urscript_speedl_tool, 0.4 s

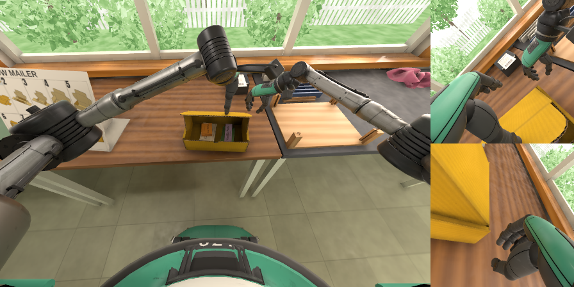R 173 434 495, -5 100 3, -89 -6 45, 23, tips 15 28 124, 21 66 126, 4 66 126, -13 66 122, -28 69 109. L 46 288 384, 3 99 15, -21 15 -96, 96, tips 16 7 124, 21 -103 125, 4 -106 125, -13 -107 122, -28 -104 103. Base. Head 0 48. Camera 1295, 0 82 58, 100 0 0

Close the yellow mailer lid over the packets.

speedl(in_tool([0.000, 0.000, 0.000, 0.00, 0.00, 0.00]), a=5) # right
rq_move(193) # right
set_thumb([0.000, 0.000, 0.000]) # right
set_index([0.000, 0.000, 0.000]) # right
set_middle([0.000, 0.000, 0.000]) # right
set_ring([0.000, 0.000, 0.000]) # right
set_little([0.000, 0.000, 0.000]) # right
speedl(in_tool([-0.001, 0.004, -0.005, 0.00, 0.00, 0.00]), a=5) # left
rq_move(0) # left
set_thumb([0.000, 0.000, 0.000]) # left
set_index([0.000, 0.000, 0.000]) # left
set_middle([0.000, 0.000, 0.000]) # left
set_ring([0.000, 0.000, 0.000]) # left
set_little([0.000, 0.000, 0.000]) # left
set_base([0.000, 0.000, 0.000])
set_head([0.00, 0.00])
